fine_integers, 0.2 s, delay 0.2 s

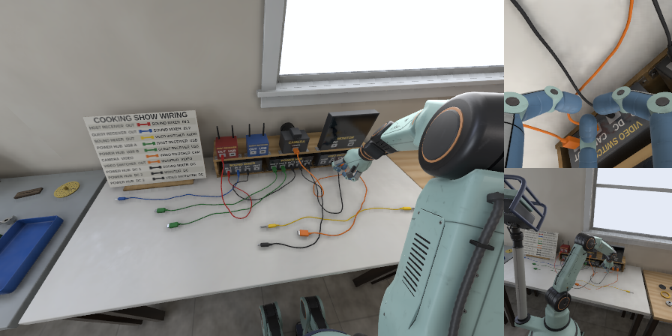R 510 -257 68, 35 6 -93, 91 23 35, 14, tips 0 -16 133, 13 7 133, -13 7 133. Base. Head -8 45. Camera 61 198 596, 70 -10 -71, -14 -99 0
50956,-25718,6829,17696,22614,3908,1389,0,-1558,13304,1254,724,13251,-1276,746,13291,0,0,0,-1394,7863

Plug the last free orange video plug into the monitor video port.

45104,-20187,7191,14605,25584,3999,1351,0,-1502,13272,1251,715,13238,-1336,754,13219,4,1,0,-1394,7878
